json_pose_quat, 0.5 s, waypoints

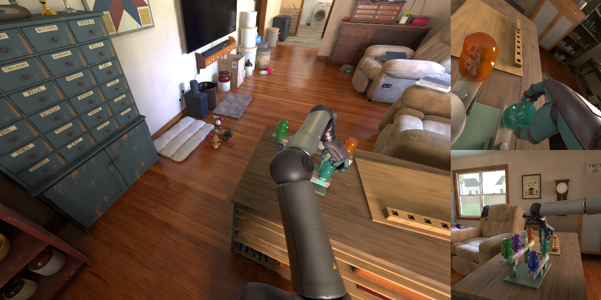R 662 -15 170, 1 0 -100, -32 -95 0, 46, tips 14 15 124, 25 75 126, 5 77 126, -10 43 56, -22 42 51. Base. Camera 20 188 734, 66 30 -69, 41 -91 0
{"arm": {"position": [0.662, -0.015, 0.170], "rotation": [0.002, 0.987, -0.164, 0.003], "gripper": 0.046, "thumb": [0.014, 0.015, 0.124], "index": [0.025, 0.075, 0.126], "middle": [0.005, 0.077, 0.126], "ring": [-0.010, 0.043, 0.056], "little": [-0.022, 0.042, 0.051]}, "base": [0.000, 0.000, 0.000]}

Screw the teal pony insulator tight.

{"arm": {"position": [0.660, -0.014, 0.170], "rotation": [0.001, 0.934, 0.357, 0.000], "gripper": 0.050, "thumb": [0.015, 0.014, 0.125], "index": [0.024, 0.079, 0.126], "middle": [0.006, 0.079, 0.125], "ring": [-0.010, 0.042, 0.061], "little": [-0.021, 0.040, 0.055]}}
